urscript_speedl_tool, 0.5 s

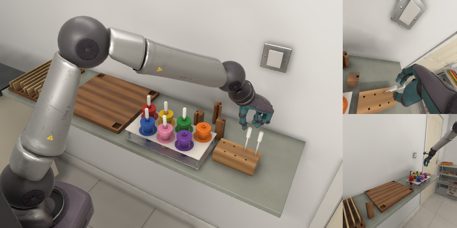R 237 603 692, 0 100 0, 91 0 41, 25, tips 15 27 124, 24 67 126, 6 67 125, -10 40 66, -22 39 60. Base. Camera 762, 0 63 78, 100 1 0

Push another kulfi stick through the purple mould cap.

speedl(in_tool([0.000, 0.000, 0.034, 0.00, 0.00, 0.00]), a=5)
rq_move(222)
set_thumb([0.000, 0.012, 0.000])
set_index([0.000, -0.017, 0.000])
set_middle([0.000, -0.012, 0.000])
set_ring([0.000, 0.000, 0.000])
set_little([0.000, 0.000, 0.000])
set_base([0.000, 0.000, 0.000])
